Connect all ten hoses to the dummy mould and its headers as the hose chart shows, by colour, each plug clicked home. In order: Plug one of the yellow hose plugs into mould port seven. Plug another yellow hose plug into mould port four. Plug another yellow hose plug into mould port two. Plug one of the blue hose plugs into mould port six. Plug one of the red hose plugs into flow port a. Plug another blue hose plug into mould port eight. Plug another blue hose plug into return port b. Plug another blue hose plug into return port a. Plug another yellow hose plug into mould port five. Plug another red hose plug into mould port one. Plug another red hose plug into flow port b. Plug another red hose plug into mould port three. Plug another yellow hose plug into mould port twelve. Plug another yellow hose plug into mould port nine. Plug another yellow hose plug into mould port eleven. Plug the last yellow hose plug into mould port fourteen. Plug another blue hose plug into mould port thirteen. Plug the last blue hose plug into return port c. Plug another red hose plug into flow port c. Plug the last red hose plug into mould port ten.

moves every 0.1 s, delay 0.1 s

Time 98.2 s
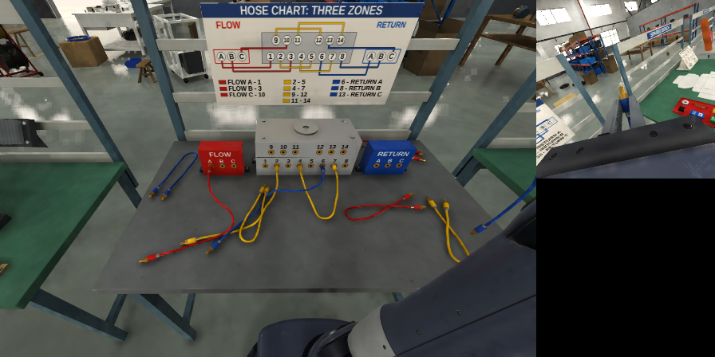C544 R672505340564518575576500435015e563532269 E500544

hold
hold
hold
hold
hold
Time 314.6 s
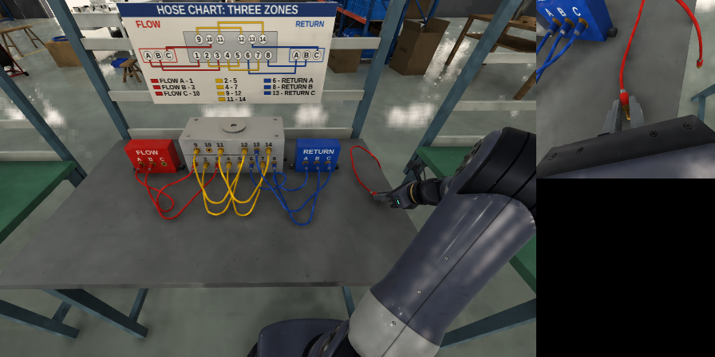C544 R599644377464573558585500553015e576544298 E500544

hold
hold
hold
hold
hold
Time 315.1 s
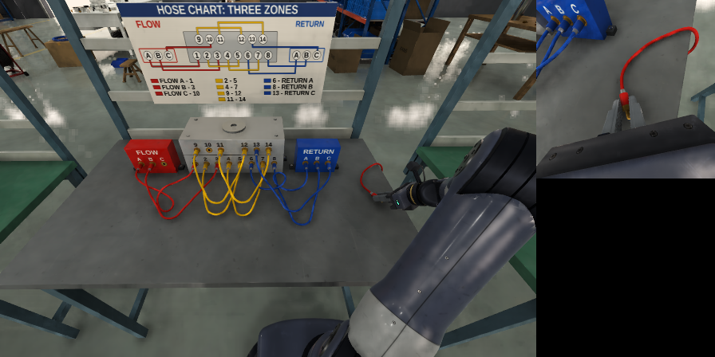C544 R599644377464573558585500553015e576544298 E500544

hold
hold
hold
hold
hold
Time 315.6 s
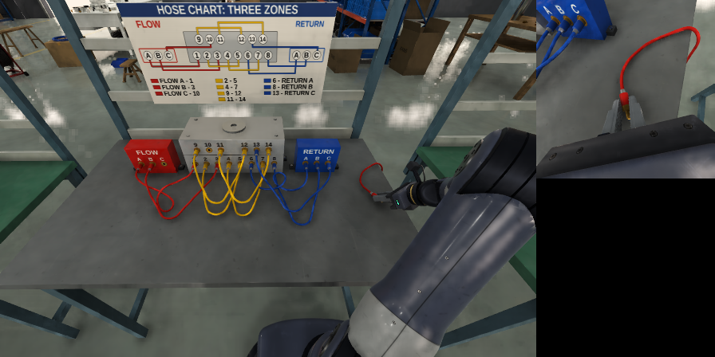C544 R599644377464573558585500553015e576544298 E500544

hold
hold
hold
hold
hold
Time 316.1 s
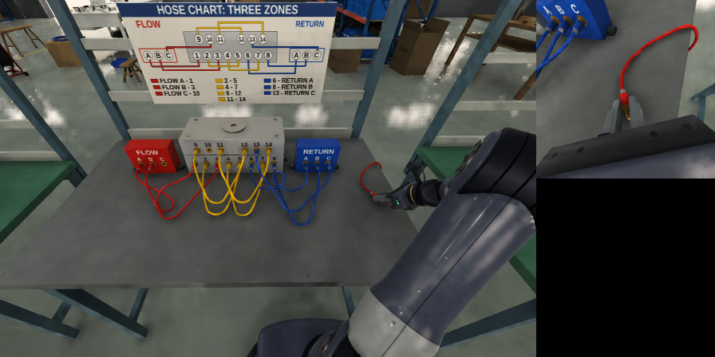C544 R599644377464573558585500553015e576544298 E500544

hold
hold
hold
hold
hold
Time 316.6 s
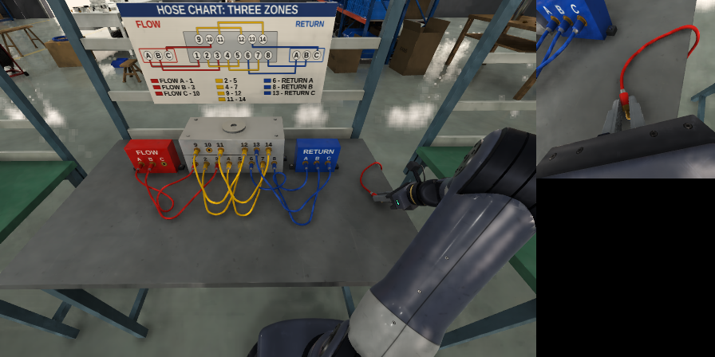C544 R599644377464573558585500553015e576544298 E500544

hold
hold
hold
hold
hold
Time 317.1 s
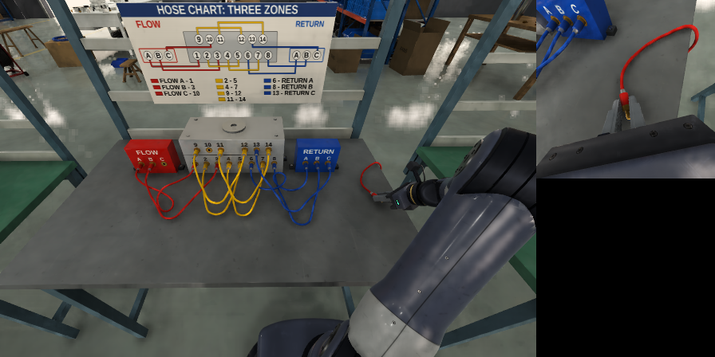C544 R599644377464573558585500553015e576544298 E500544

hold
hold
hold
hold
hold
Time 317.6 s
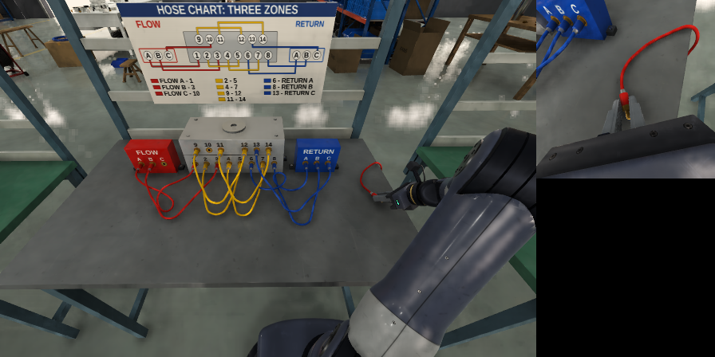C544 R599644377464573558585500553015e576544298 E500544

hold
hold
hold
hold
hold
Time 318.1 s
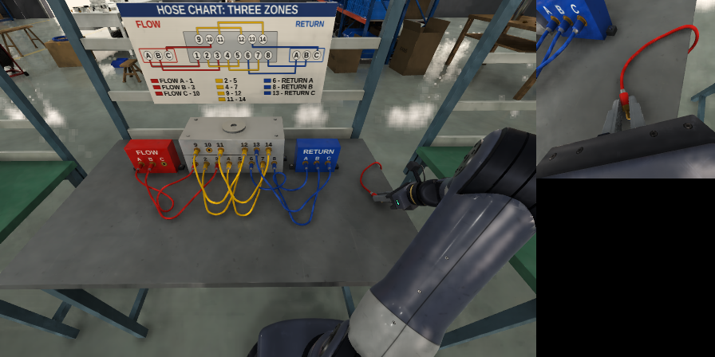C544 R599644377464573558585500553015e576544298 E500544

hold
hold
hold
hold
hold
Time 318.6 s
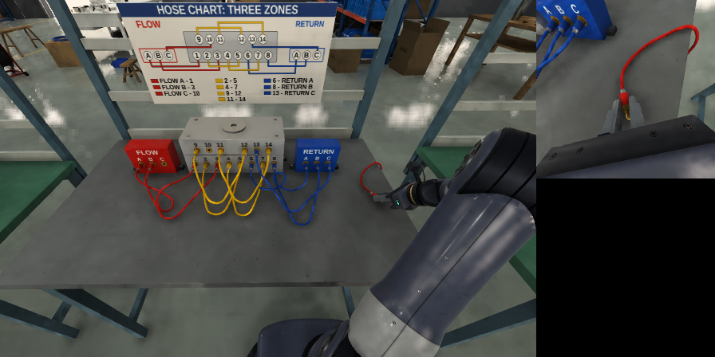C544 R599644377464573558585500553015e576544298 E500544

hold
hold
hold
hold
hold
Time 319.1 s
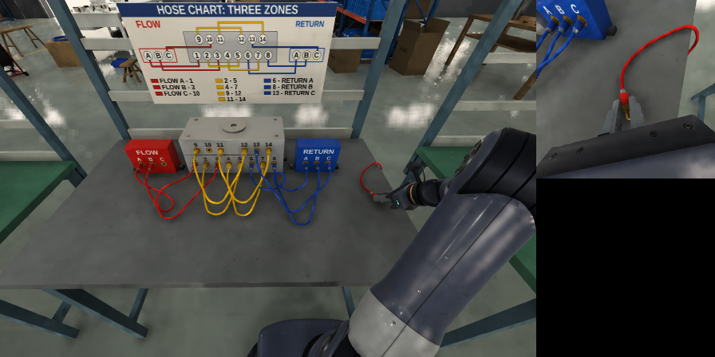C544 R599644377464573558585500553015e576544298 E500544

hold
hold
hold
hold
hold
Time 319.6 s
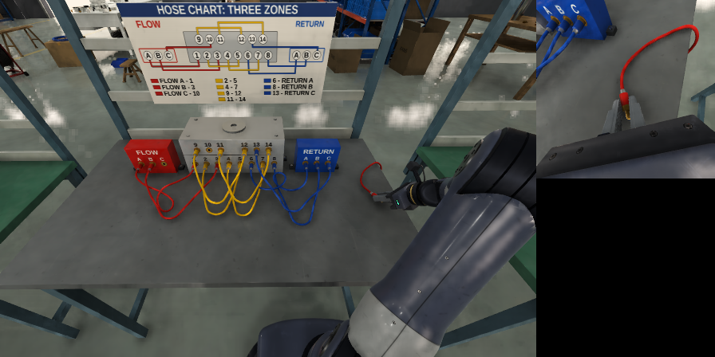C544 R599644377464573558585500553015e576544298 E500544

hold
hold
hold
hold
hold
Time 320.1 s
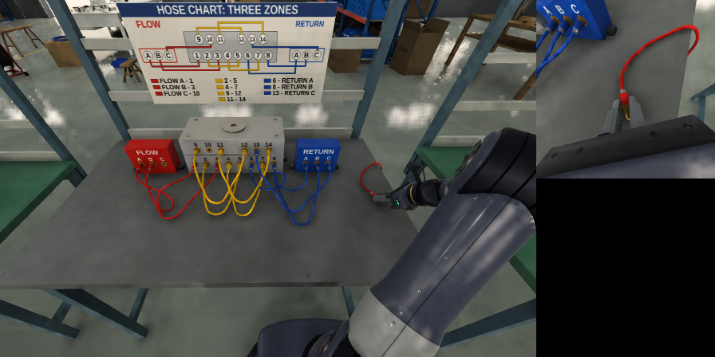C544 R599644377464573558585500553015e576544298 E500544

hold
hold
hold
hold
hold
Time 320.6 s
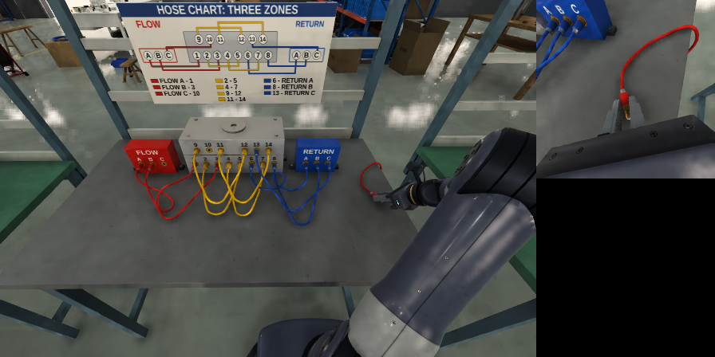C544 R599644377464573558585500553015e576544298 E500544

hold
hold
hold
hold
hold
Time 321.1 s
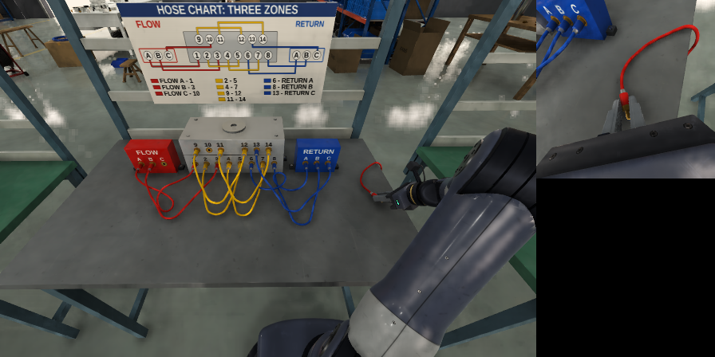C544 R599644377464573558585500553015e576544298 E500544

hold
hold
hold
hold
R504487502501501500500
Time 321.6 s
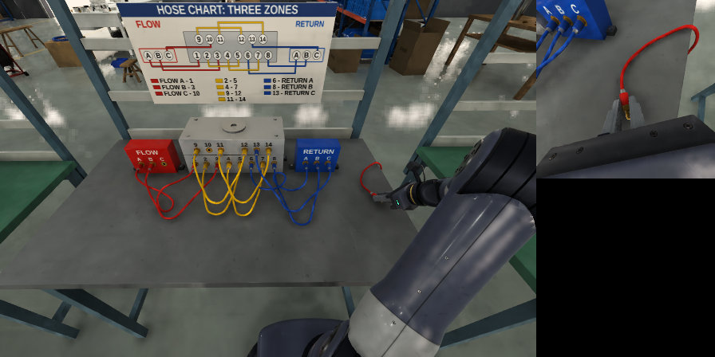C544 R599644377464573558585500553015e576544298 E500544

R509472504501502501500
R515456506501504501500
R519445508501506501500
R520437508502506501500
R519434507503506501500
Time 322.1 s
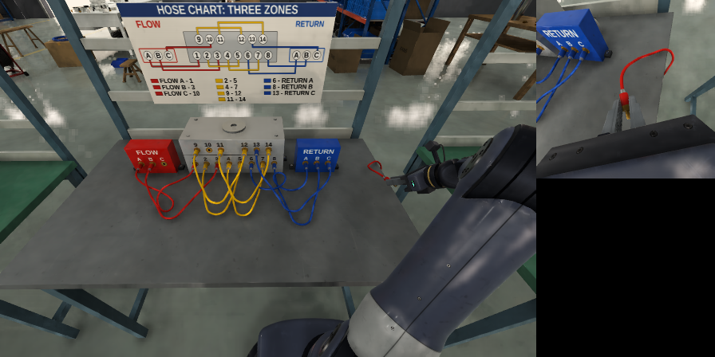C544 R607620381468571562589500546015e571540291 E500544

R516434504504506501500
R514433501505506502500
R510431499507506503500
R507430497508505503500
R506430495508505503500
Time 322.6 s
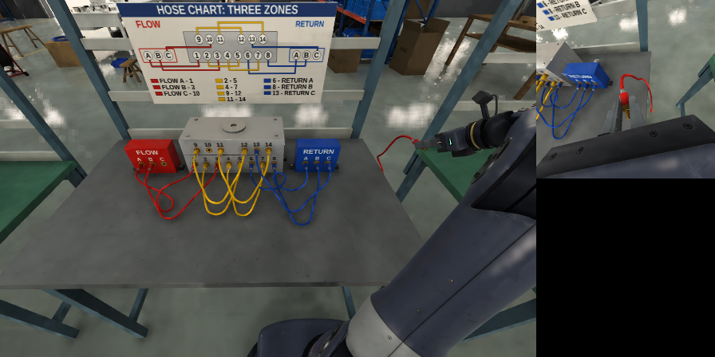C544 R614583381473564572593500536015e566535284 E500544

R505430494508505503500
R505431494508504503500
R506430495508504502500
R506430495508505502500
R506430494509505503500
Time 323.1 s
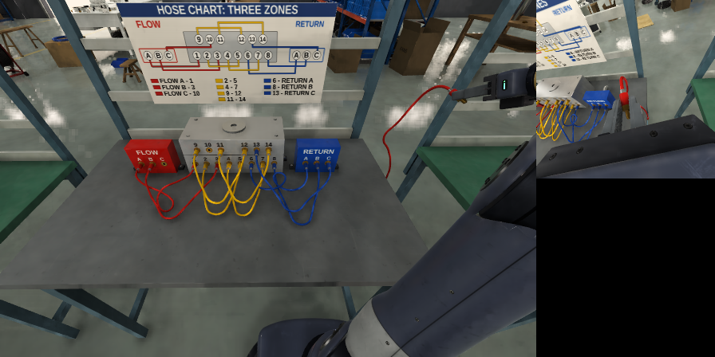C544 R617545378477552582596500527015e565534280 E500544

R505430494509505502500
R503431494509504502500
R490435492508501502500
R475442489507497502500
R455459485504492501500
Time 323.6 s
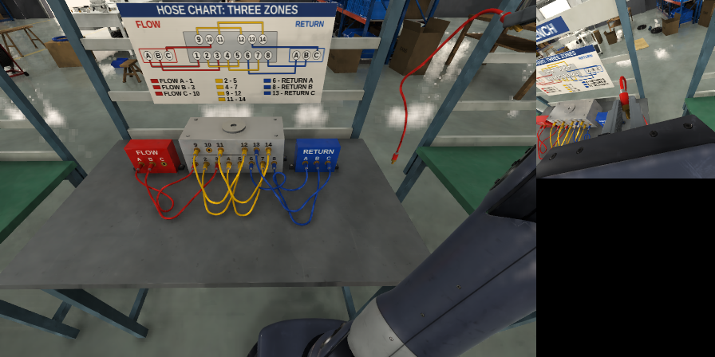C544 R614510374478539589597500524015e570536282 E500544

R440475483502488500500
R432485482501485500500
R430491481500484500500
R431493481500484500500
R432493481499485500500
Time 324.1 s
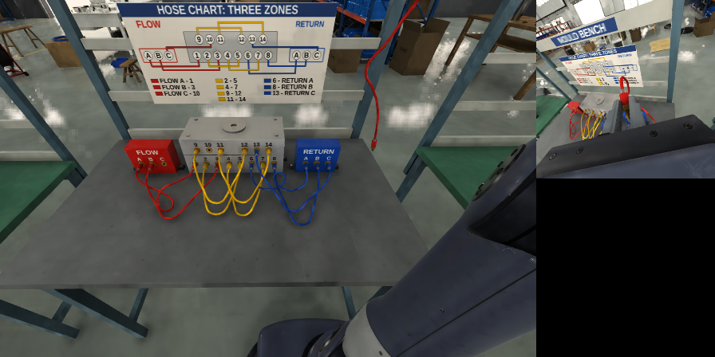C544 R578502365456538581588499548015e553530272 E500544

R432493481499485500500
R431493480499484500500
R432493480500484500500
R433493481500484500500
R432492480500484500500
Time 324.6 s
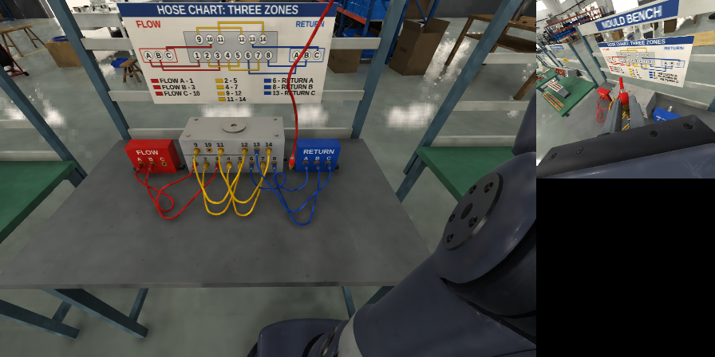C544 R541498355435539565571500571015e541528262 E500544

R434493481500484500500
R434494481500485500500
R434496483500486500500
R433499484500487500500
R433503486500488500500
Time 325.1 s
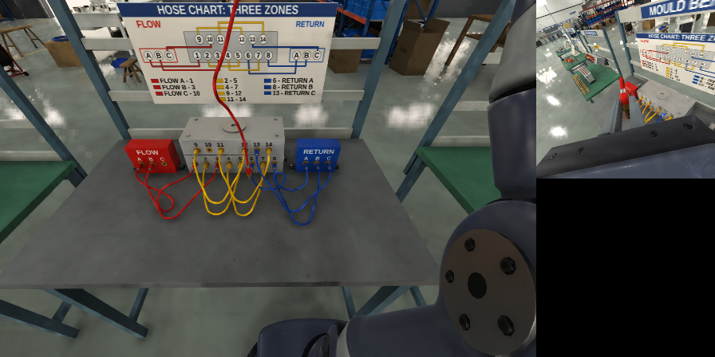C544 R504496345421540545549500587015e539528256 E500544

R435508489500491500500
R435512491500493500500
R435514492500493500500
R435515493500493500500
R434515494500494500500
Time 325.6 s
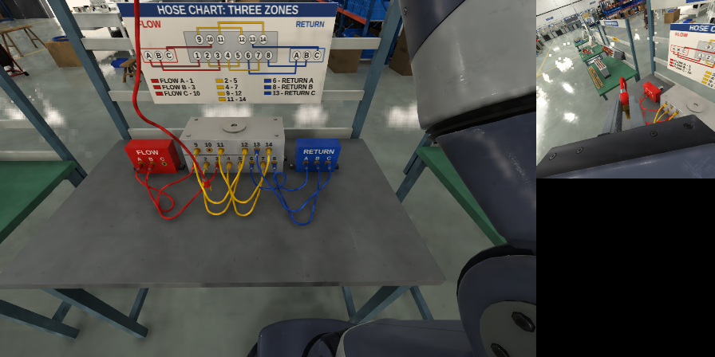C544 R468502340415542533536500593015e541528256 E500544

R434515494500494500500
R436515494500494500500
R438514494500494500500
R442513494500495500500
R447512495500495500500
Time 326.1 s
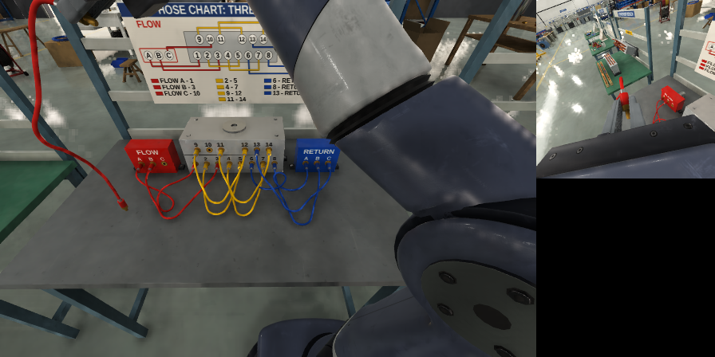C544 R434510336413543523526500597015e533528267 E500544

R453510496500495500500
R458509497500496501500
R462509496500497501500
R465509496500497500500
R466513496500496499500
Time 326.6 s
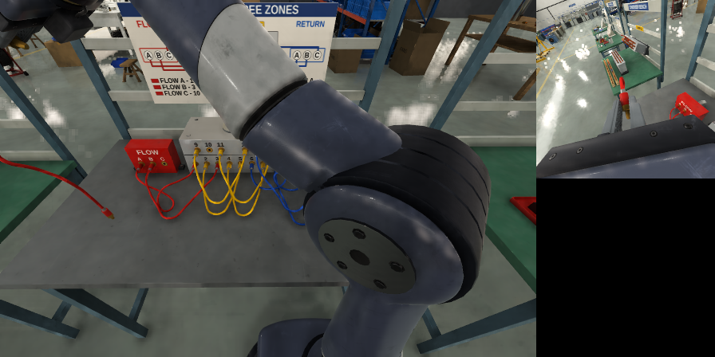C544 R411516333412544517519500598015e520531276 E500544

R470519496500496499500
R481527496500496498500
R494533496500496496500
R506537497499496495500
R515539498499497495500
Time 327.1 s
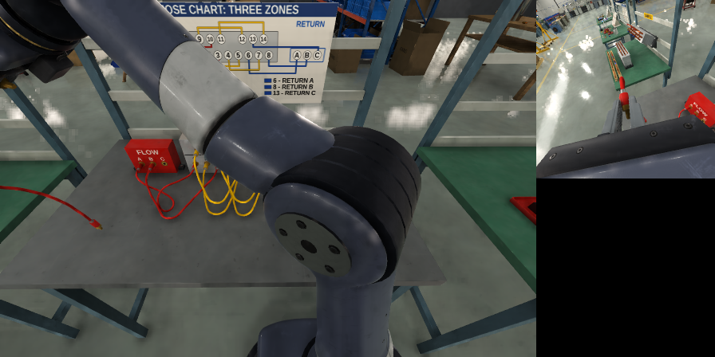C544 R402532331414549510511500599015e517532277 E500544

R523544499500498494500
R528551498499497493500
R532557498499497492500
R534560499499497491500
R536559499500496491500
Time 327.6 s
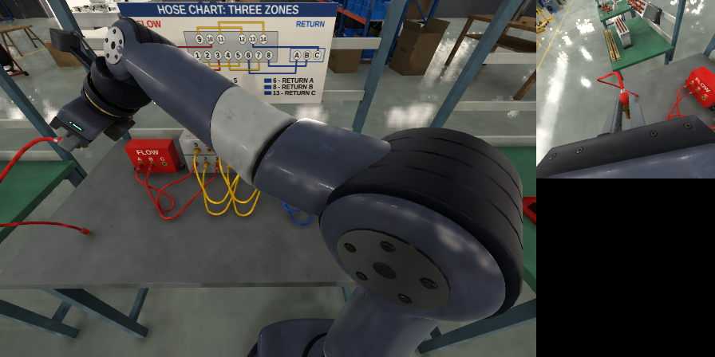C544 R417560331420560505506500600015e527529271 E500544

R539558500500496492500
R543554501500496493500
R547551502499496494500
R550546503499496496500
R553544503500495497500
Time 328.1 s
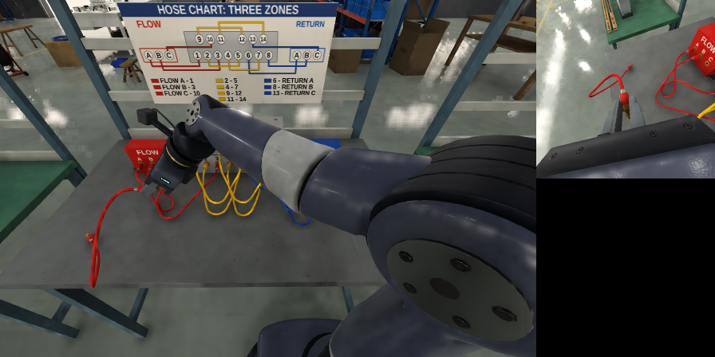C544 R441590332427569499499500600015e534528267 E500544

R553542503500495498500
R553542504500495498500
R553542504500495498500
R553542504500494497500
R554543505500494497500
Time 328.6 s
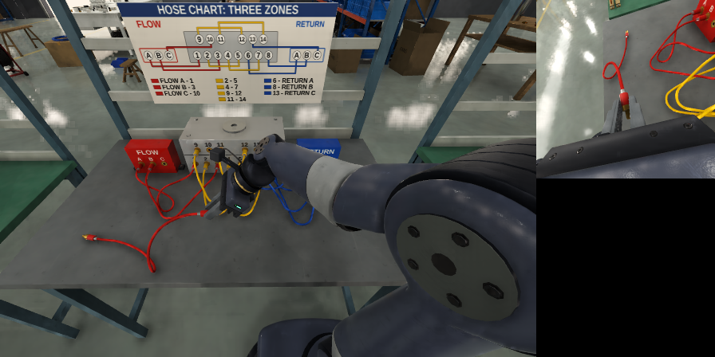C544 R469613334430571492489500599015e536528270 E500544

R553543505500494498500
R550541505500493499500
R547540505500492499500
R538535504500493499500
R529532503500495499500
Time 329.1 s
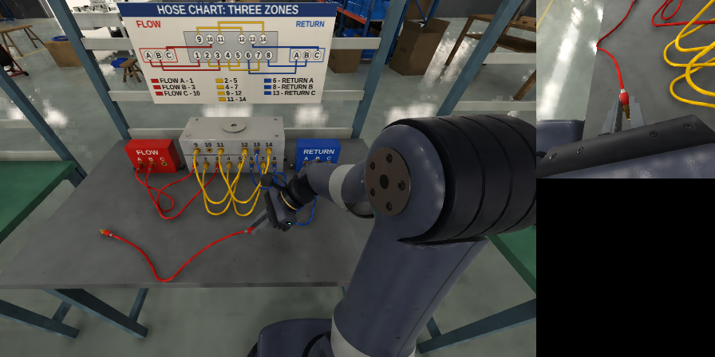C544 R496636336433572483476500597015e538532286 E500544

R518527502501497499500
R509521501
R504512500
R501504500
hold
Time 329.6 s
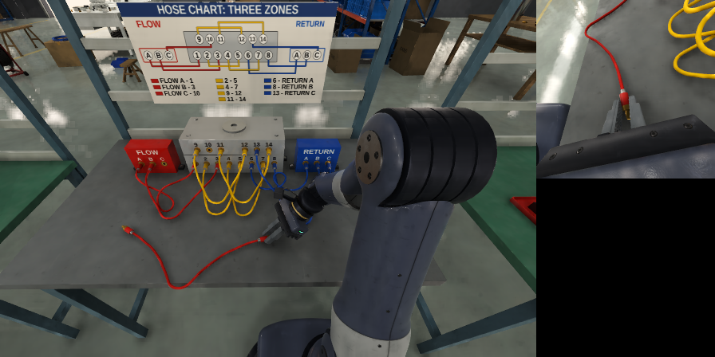C544 R500644337434573482474500597015e539535294 E500544

hold
hold
hold
R501500500
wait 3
R501499500499500500510
hold
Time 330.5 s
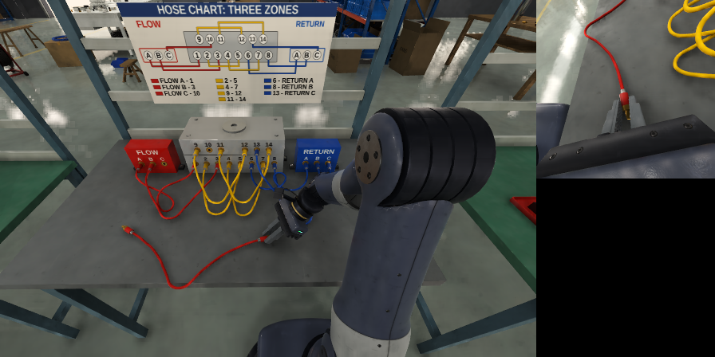C544 R500644337434573482474500597016e539535295 E500544

hold
R500500499
R500493499
R499481500
R492468501501503498503
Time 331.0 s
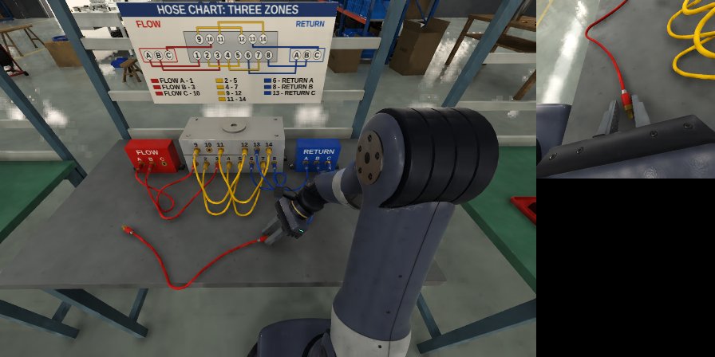C544 R499640337434573482474500597025e539534292 E500544

R481459502501508496500
R468460503501514493500
R455469505501520490500
R448480507501523489500
R446487507500525489500
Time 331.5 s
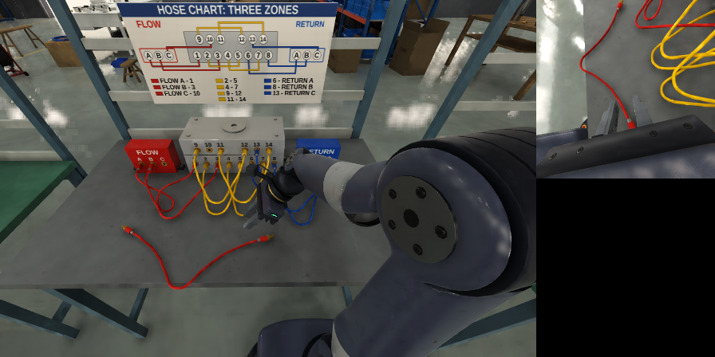C544 R480623340443582501502501600028e536528271 E500544

R447490507499525489500
R447490506498524489500
R450491506497523490500
R457491505497520492500
R466491503497517494500
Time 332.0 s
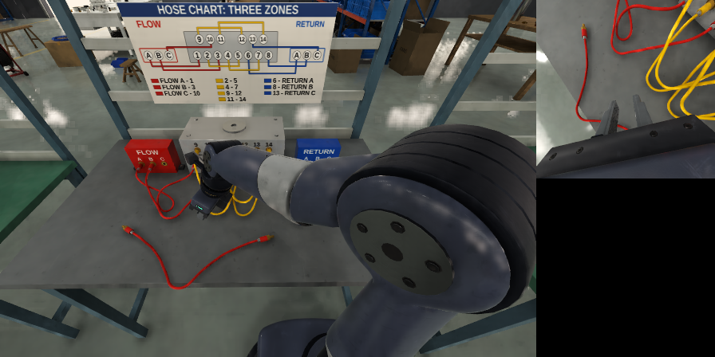C544 R452618342464592517543500590028e526530275 E500544

R476492502498512496500
R485494501499508497500
R494497501
hold
hold
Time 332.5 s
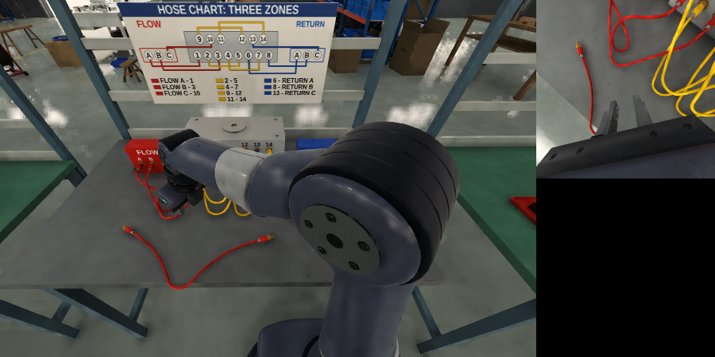C544 R445615343471594519554500584028e520531277 E500544

hold
hold
hold
R502499499
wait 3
B501503500
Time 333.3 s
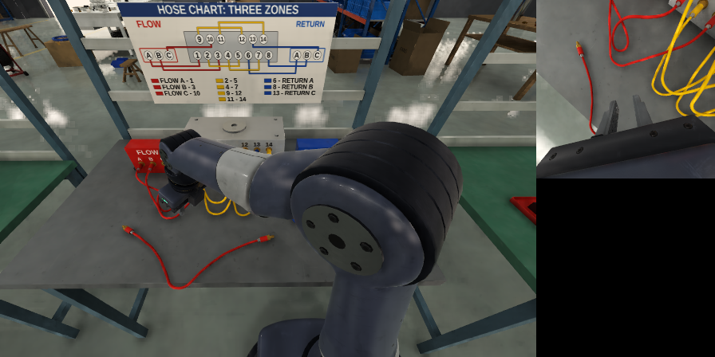C544 R445615343471594519554500584028e521531277 E500544

B501512500
B501526500
B501540500
B501550500
B502557500
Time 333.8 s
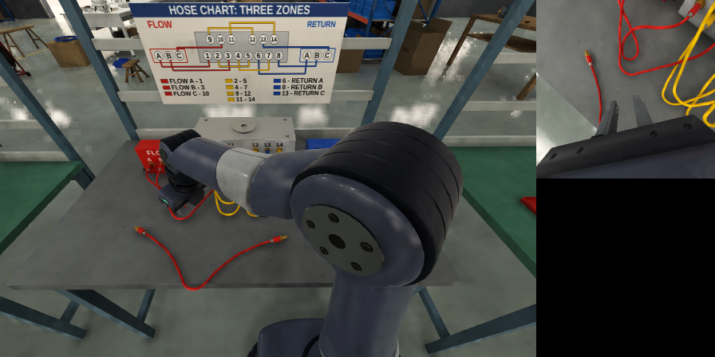C544 R445615343471594519554500584028e520531277 E500544

B502560500
B502559500
B502554500
B502545500
B501533500
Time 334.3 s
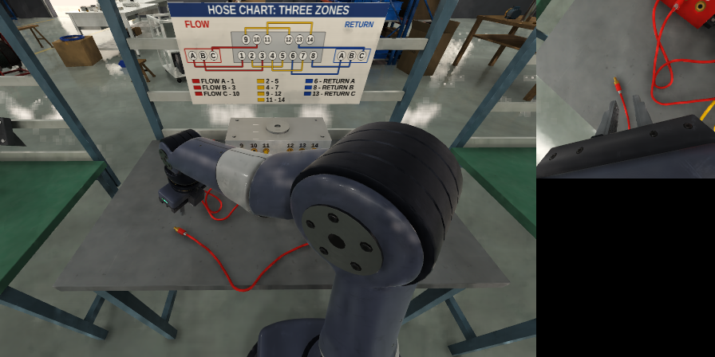C544 R445615343471594519554500584028e521531277 E500544

B500520500
hold
hold
hold
hold
